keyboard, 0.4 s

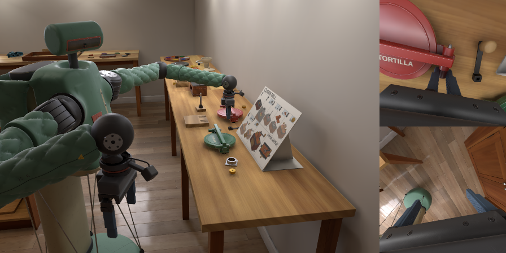R -165 472 588, 0 100 0, -18 0 -98, 110. L 222 675 1742, 0 100 0, 10 0 -99, 17. Base. Camera 717, -1 39 92, 100 1 0

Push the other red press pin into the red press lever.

L> d2 z10
